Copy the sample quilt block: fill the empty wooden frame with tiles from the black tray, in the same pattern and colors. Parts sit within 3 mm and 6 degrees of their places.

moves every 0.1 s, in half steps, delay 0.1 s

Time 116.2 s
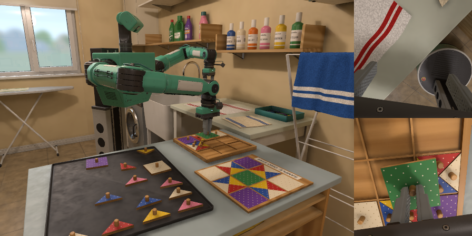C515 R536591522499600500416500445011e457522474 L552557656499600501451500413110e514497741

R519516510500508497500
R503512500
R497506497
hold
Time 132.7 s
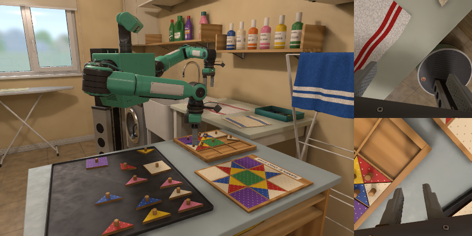C515 R515590486501600500482500402031e426521458 L552557656499600501451500413110e514497741

R401498401499538501500e396498483
R402500402500536500500e396498488
R404500404500536500500e400498496
R401502403500538500500
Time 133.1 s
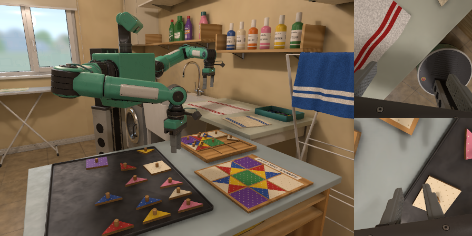C515 R495590465500600500457500410031e403521454 L552557656500600501451500413110e514497741

R401502403500538503500
R402500402499538501500
R404504404500538500500
R402504402500538500500
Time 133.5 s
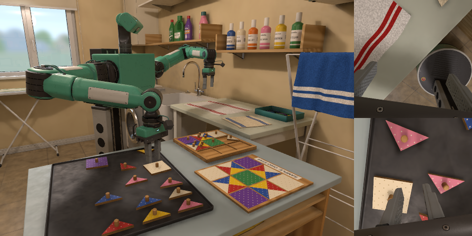C515 R475590444500600500434500425031e383522454 L552557656500600501451500413110e514498741

R402504402499538501500e440500513
R408508408499534501500e452498513
R420510422499530501500
R436516437499524501500
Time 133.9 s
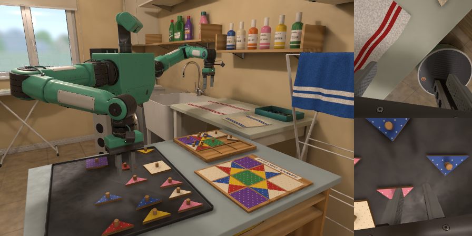C515 R455592424500600500416500445031e369523457 L552557656500600501451500413110e514497741

R454518455499518499500
R472520474500510500500
R486518491499504501500
R497512500
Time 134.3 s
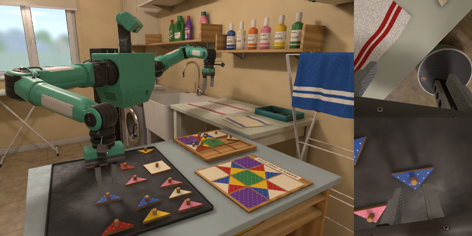C515 R445596413500600501409500457031e365524459 L552557656500600501451500413110e514497741

hold
hold
hold
hold
hold
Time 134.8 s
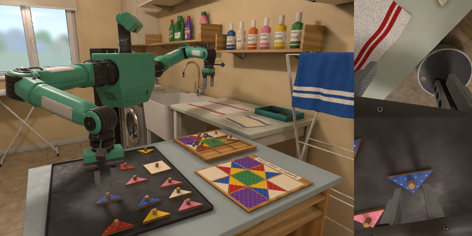C515 R444598413500600500409500458031e365524458 L552557656500600501451500413110e514497741

R501498504
hold
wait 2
R500512503
R500526503
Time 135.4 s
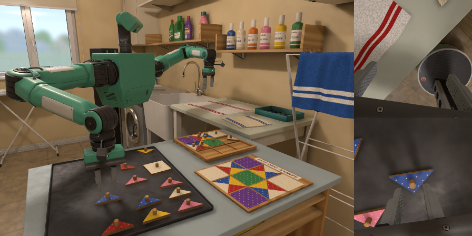C515 R445598413500600500409500458031e365524458 L552557656500600501451500413110e514497741

R500528503
R499520501500500500469
R499510501
hold
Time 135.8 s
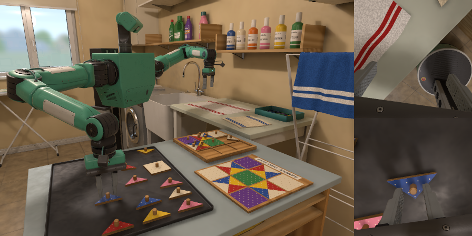C515 R445603414499600500409500458028e366525458 L552557656500600501451500413110e514497741

R499498501
R499494501
R499472501
R503448503
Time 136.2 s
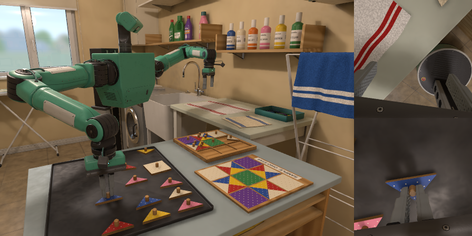C515 R445603414499600500409499458011e366525458 L552557656500600501451500413110e514497741

R512440513
R525448528
R546462545
R563472562
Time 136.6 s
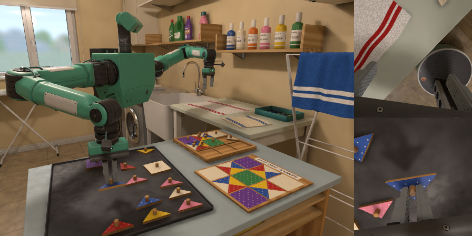C515 R449592417500600500409500458011e365524458 L551557656500600501451500413110e514497741

R578482578500498500500e545490487 Le500496500
R587488589e555490486
R592490592501498499500e567490486
R592492595501498499500
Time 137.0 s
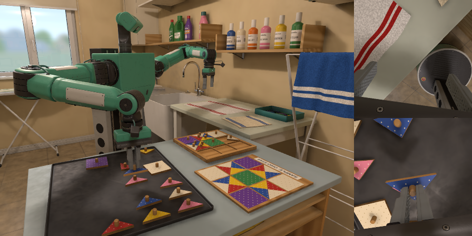C515 R465589434500600499410499457011e374522456 L552557656500600501451500413110e514497741

R594492593
R594494593500498500500
R594496593
R591496593500498500500e599490500
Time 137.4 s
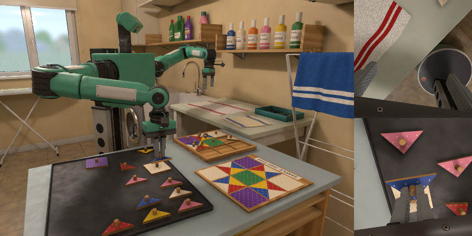C515 R485588453499600500410499456011e390521454 L552557656500600501451501413110e514497741

R592496592
R592496592500496497500
R594498593
R592500592
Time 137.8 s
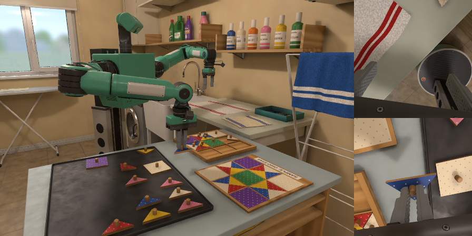C515 R505588472500600500411500454011e411520455 L552557656500600501451500413110e514497741

R592500592500498500500
R592500592e615500539
R592500592499498499500e615496548
R592502592499498499500
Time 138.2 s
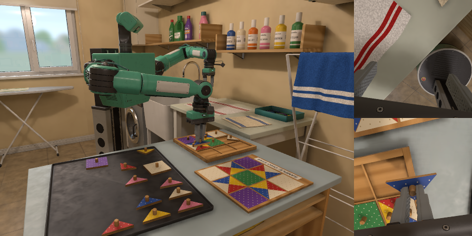C515 R525588492499600500412500453011e434521461 L552557656500600501451500413110e514497741

R591504593
R592500592501498499500
R591504590
R590506589500498497500
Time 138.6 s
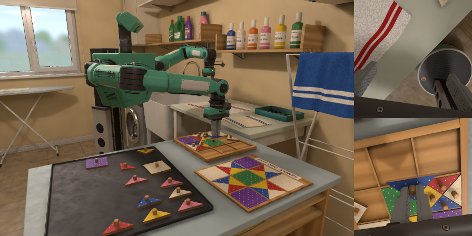C515 R544589511499600500412499452011e457521473 L552557656500600501451500413110e514497741

R582508580
R568510568499498499500
R549514550499498499500
R533518535
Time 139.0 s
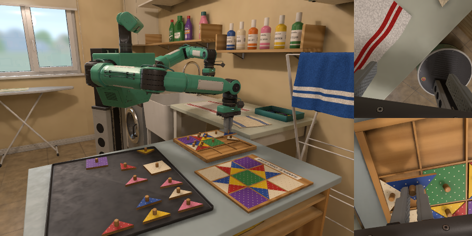C515 R561591528499600500413499451011e474524490 L552557656500600501451500413110e514497741

R516516515
R503512503
R497506497
hold
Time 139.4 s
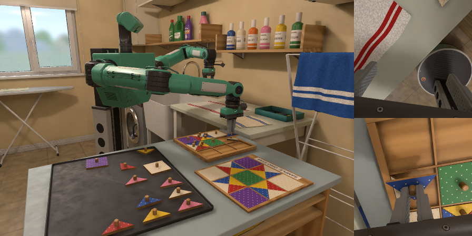C515 R564595531500600500413500450011e478526496 L552557656500600501451500413110e514497741

hold
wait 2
R496498498
R495498497
hold
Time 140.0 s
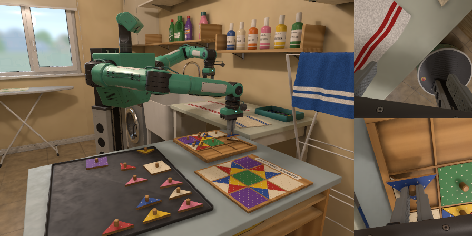C515 R564595531500600500413500450011e478527496 L552557656500600501451500413110e514497741

hold
hold
R496514498
R493528498
R493528498
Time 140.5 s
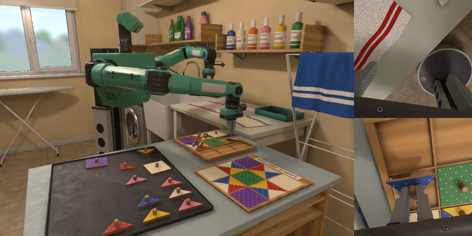C515 R564596531500600500413500451011e478527496 L552557656500600501451500413110e514497741

R496514498
R497506500
R497502503
R499502501
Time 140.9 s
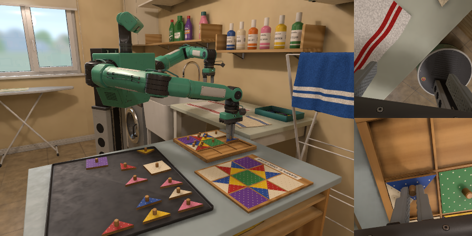C515 R563600531500600500413500451011e478530496 L552557656500600501451500413110e514497741

R500504500
R499506499
R497504497
R497502497
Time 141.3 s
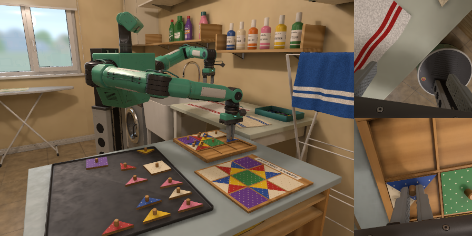C515 R564601531500600500413500451011e478530496 L552557656500600501451500413110e514497741

hold
hold
hold
R497500500500500500510
hold
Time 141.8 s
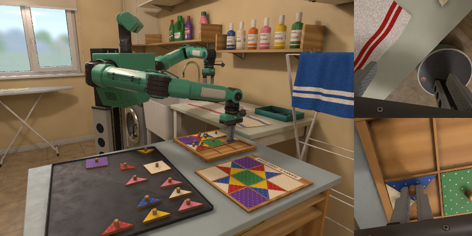C515 R564602531500600500413500450011e478530496 L552557656500600501451500413110e514497741

hold
hold
R497486500
R497470500
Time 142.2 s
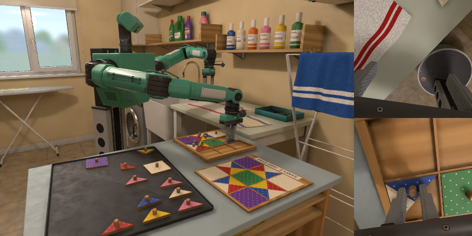C515 R564602531499600500413500450021e478531496 L552557656500600501451500413110e514497741

R489458494500502500510
R474460486500506500500
R452466473501512499500
R427472460501518499500
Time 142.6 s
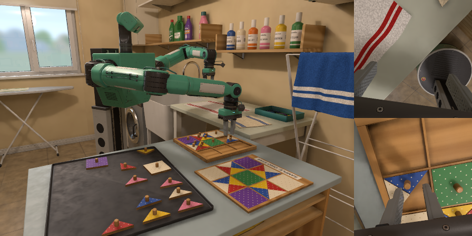C515 R561594529500600500412500453031e476527493 L552557656499600501451500413110e514497741

R404478446500522500500e427478421
R386484438500526500500e414478418
R376490433501530501500
R374494430501532501500
